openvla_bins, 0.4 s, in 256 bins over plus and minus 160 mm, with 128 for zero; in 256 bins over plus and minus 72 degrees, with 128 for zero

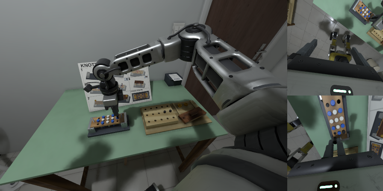R -129 76 450, 1 78 63, -19 -62 76, 13. L -270 12 86, 0 78 63, 86 -32 40, 110. Base. Head -31 39. Camera 470, 0 -78 -63

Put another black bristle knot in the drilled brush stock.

125 139 136 128 128 128 0 128 128 128 128 128 128 255 128 128 128 128 128
